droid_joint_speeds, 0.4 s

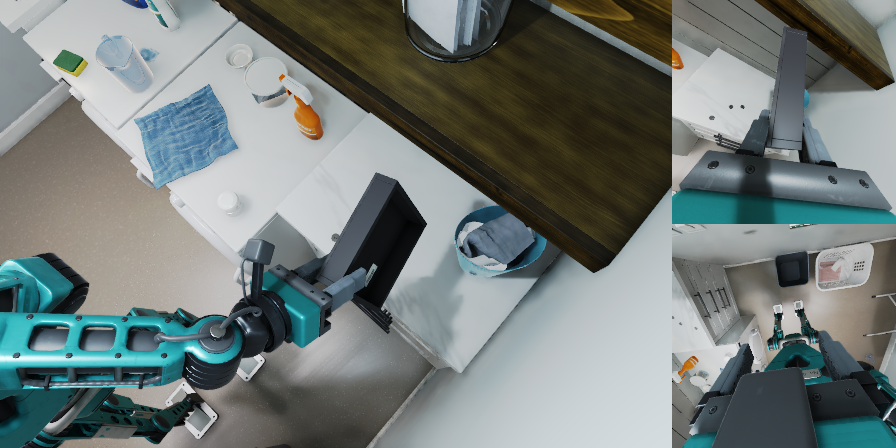R joints 160 -3 -125 58 -15 107 -131, 347 11 579, 0 0 -100, 0 -100 0, 94. L joints 160 -8 145 106 135 -35 -71, 402 534 438, 12 80 -59, 95 9 31, 40. Torso joints 263. Camera 536 468 1030, -30 18 -94, 76 64 -12

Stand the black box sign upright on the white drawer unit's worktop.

[0.00, 0.00, 0.00, 0.00, 0.00, 0.00, 0.00, 0.00, -0.34, 0.30, -0.13, 0.09, -0.21, 0.33, -0.13, 0.99, -0.001]
